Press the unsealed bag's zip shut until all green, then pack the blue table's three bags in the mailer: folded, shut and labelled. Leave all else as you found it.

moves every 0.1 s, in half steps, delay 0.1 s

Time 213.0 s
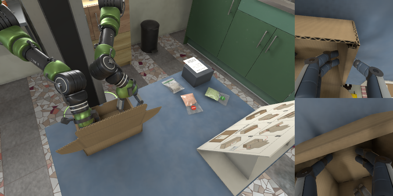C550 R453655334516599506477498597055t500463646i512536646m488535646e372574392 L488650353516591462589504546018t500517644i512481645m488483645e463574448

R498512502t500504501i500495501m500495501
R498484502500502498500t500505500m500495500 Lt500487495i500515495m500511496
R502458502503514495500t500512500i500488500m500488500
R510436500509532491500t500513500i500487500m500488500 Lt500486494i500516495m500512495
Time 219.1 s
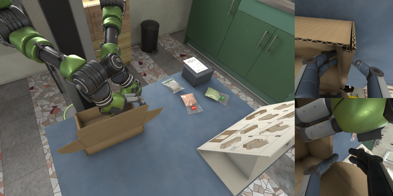C550 R496630344576560526546423543025t500479645i512520646m488520647e389571382 L490652353508591459590511542028t500521645i512475647m488478646e463574451

Lt500491496i500510497m500509497
Lt500492497i500508498m500507498
Lt500490496i500509497m500509497
Lt500488496i500511497m500510497
Lt500486495i500513496m500512496
Lt500485494m500513496
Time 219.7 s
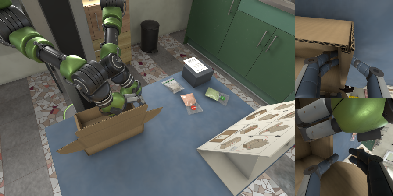C550 R496630344576560526546423543025t500479645i512520646m488520647e389571382 L490652353508591459590511542020t500517643i512480646m488482645e463574451

Lt500484494i500514496
Lm500513496
Lt500483493i500514495m500514495
Li500515495
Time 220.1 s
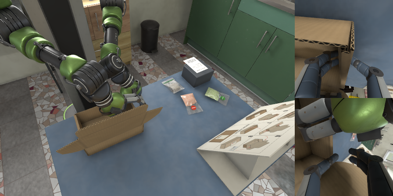C550 R496630344576560526546423543025t500479645i512520646m488520647e389571382 L490652353508591459590511542019t500517643i512480646m488483646e463574451

Lt500482493i500516495m500515495
Li500516494m500516494
Lt500481492
Li500517494m500516494
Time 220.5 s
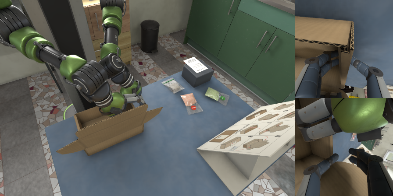C550 R496630344576560526546423543025t500479645i512520646m488520647e389571382 L490652353508591459590512542018t500517644i512481646m488483646e463574451

hold
Lt500480491i500517494m500517493
L498498502i500517494m500517493
L497496505t500479490m500517493
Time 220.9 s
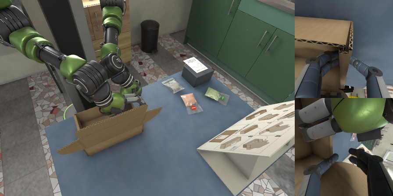C550 R496630344576560526546423543025t500479645i512520646m488520647e389571382 L490652353508591459590511542015t500516643i512482645m488485645e463574451

Lm500517493
L497496505
hold
hold
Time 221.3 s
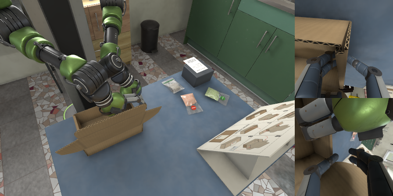C550 R496630344576560526546423543025t500479645i512520646m488520647e389571382 L489651353508591459590511542012t500514643i512485645m488486645e463574451

hold
Lt500480491i500515494m500517494
hold
hold
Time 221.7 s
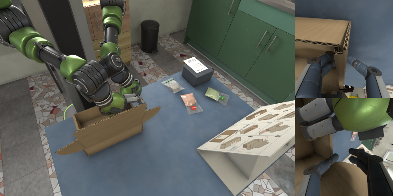C550 R496630344576560526546423543025t500479645i512520646m488520647e389571382 L489651353508591459590511542011t500513643i512485645m488487645e463574452

hold
hold
Li500515495m500517493
hold
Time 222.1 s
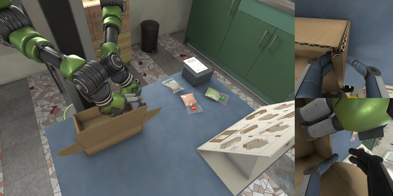C550 R496630344576560526546423543025t500479645i512520646m488520647e389571382 L489651353508591459590511542008t500512643i512487645m488488645e463574452

hold
Lt500482491m500516493
L498500500500498498500t500489495i500508497m500510496
L498502500503494493500t500498499i500501499m500502499
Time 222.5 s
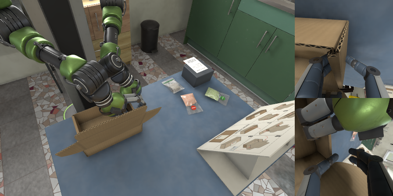C550 R496630344576560526546423543025t500479645i512520646m488520647e389571382 L489651354508591459590511542004t500510642i512489645m488490644e463574452

L496504501505492491500t500500501i500501500m500501500
Lt500490496i500509497m500509497
Lt500480489i500516493m500516493
Lt500480489i500516493m500516493
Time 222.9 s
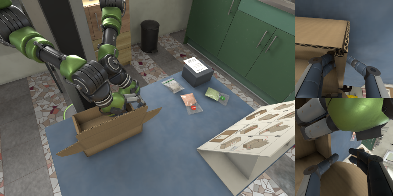C550 R496630344576560526546423543025t500479645i512520646m488520647e389571382 L489652353512591461589507545006t500512643i512489645m488489645e463574450

Lt500480489i500516493m500516493
Lt500481490
hold
hold
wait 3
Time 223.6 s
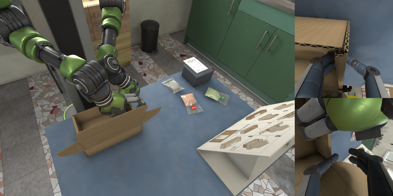C550 R496630344576560526546423543025t500479645i512520646m488520647e389571382 L489652353513591461589507545004t500510643i512490645m488490645e463574449

hold
R498512502500498500500 Lt500482491i500515494m500515494
R499526504 Lt500485493i500512495m500513495
R499534504 L500500502500498498500t500487494i500511495m500511495
R498532502500498500500 L500500500502498498500t500488495i500510496m500510496
R496528501 L498502500501498496500t500489495i500509496
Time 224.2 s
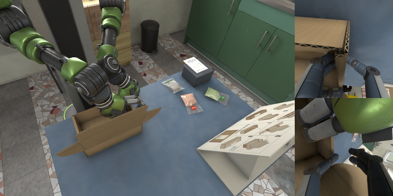C550 R496634344576560526546423544023t500480645i512520646m488520647e390571382 L489652354513591461589507546004t500511643i512490645m488490645e463574449

R496528501t500494502 L498502498503498495500t500489496i500508497m500509497
R496530501t500490504 L498504498503498495500t500490496m500508497
R494532503t500486505 L498506498503498495500i500507497
R494534503t500481506 L498508498503498495500
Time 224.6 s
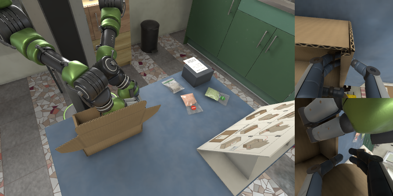C550 R496636343576560527545423544013t500491641i512520646m488520647e391570381 L489652354516592463588504547005t500512644i512490645m488490645e463574448

R494536503t500476507 L498508498503498495500
R493540505t500471509 L500510498503496495500t500490496i500506498m500506498
R493542505t500466510 L500512498503498495500
R493540505t500461511
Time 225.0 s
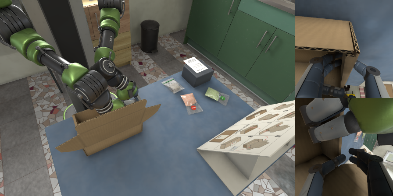C550 R496638343576559527545423544006t500497638i512520646m488520647e391570380 L489653354519591464588500548005t500512644i512490645m488490645e463573446

Rt500455511
Rt500450511
R497532509t500447510 Lt500493497i500505498m500505498
R500510510 L502506500501500504500t500498499i500502499m500502499
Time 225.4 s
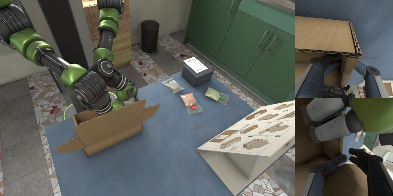C550 R495639343576559526544422544005t500499637i512520646m488520647e391570380 L489653354521591465587499549005t500512643i512490645m488490645e462573445

R504486512 L502502500497502507500t500501500i500499500m500499500
R499466506 L504496501495504509500t500502500i500498500m500498500
R494460499 L504492501495506509500t500503500i500496500m500497500
R491470493 L505490503497504509500t500504500i500496500m500496500
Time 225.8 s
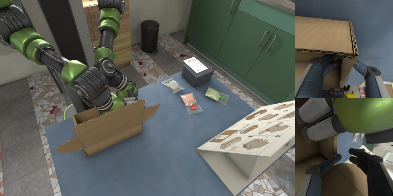C550 R496635344576560527545423544022t500482644i512520646m488520647e390570381 L489653354518591464588502548008t500513644i512488645m488488645e463574447

R491484495 L502490502497502507500t500506501i500491501m500491501
Rt500499500 Lt500506501m500491501
Rt500523499 Lt500505501m500494501
Rt500527498 Lt500504501
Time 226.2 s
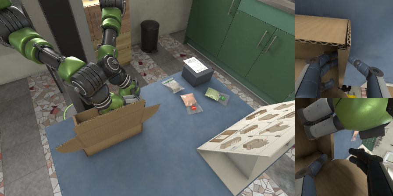C550 R495631342575560527546423544054t500450648i512520646m488520647e389571382 L490652353514591462589506546022t500519644i512481646m488481646e463574449

Rt500520498
hold
Rt500504499
L498500500
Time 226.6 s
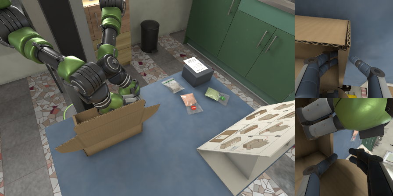C550 R495631343575560527546423544027t500477646i512520646m488520647e389571382 L490651354513591462589506546027t500523645i512478646m488478646e463574450

hold
R496498503
hold
L498500500
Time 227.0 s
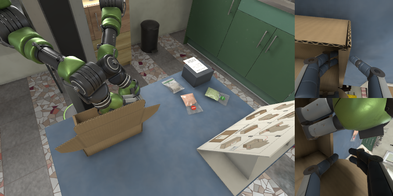C550 R495631343575560527546423544025t500478645i512520646m488520647e389571382 L490651354513591462588506546028t500523645i512478646m488478646e463574450

R498498502
hold
L498500502
hold
R480496491
R449492476498498500500
